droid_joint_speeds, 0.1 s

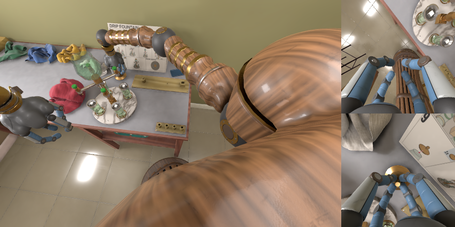R joints 12 81 -101 44 -92 69 -15, 919 -111 897, 12 2 -99, -66 -75 -9, 18, tips 0 -18 179, 18 0 179, 0 19 179, -20 0 179. L joints 63 98 -88 134 -83 86 34, 499 240 1118, 0 0 -100, 79 -61 0, 36, tips 0 27 179, 27 0 178, 0 -28 179, -27 0 179. Torso joints 385. Base. Camera 92 -34 1610, 39 -26 -89, -55 -83 0

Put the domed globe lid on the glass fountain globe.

[0.00, 0.00, 0.00, -0.01, 0.00, 0.00, -0.01, 0.99, 0.000, -0.041, -0.009, -0.015, 0.000, 0.001, 0.000, 0.039, -0.009, 0.010, 0.000, 0.001, 0.00, 0.00, 0.00, 0.00, 0.00, 0.00, 0.00, 0.82, 0.000, 0.000, 0.000, 0.000, 0.000, 0.000, 0.000, 0.000, 0.000, 0.000, 0.000, 0.000, 0.000, 0.000, 0.000, 0.00]
